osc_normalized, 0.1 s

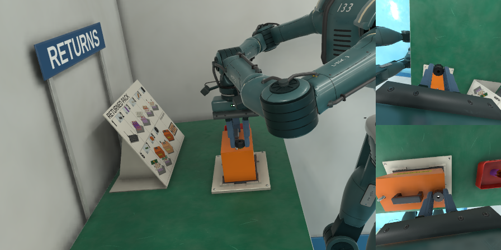R 413 -161 130, 0 -1 -100, 14 -99 1, 24. L 397 119 196, 0 -1 -100, 100 -8 0, 25. Base. Camera 366 1053 593, 16 -93 -34, -98 -11 -15

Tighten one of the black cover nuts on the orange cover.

[0.000, 0.000, 0.000, 0.002, -0.001, -0.363, 0.72, 0.000, 0.000, 0.000, 0.000, 0.000, 0.000, 0.73, 0.000, 0.000, 0.000]
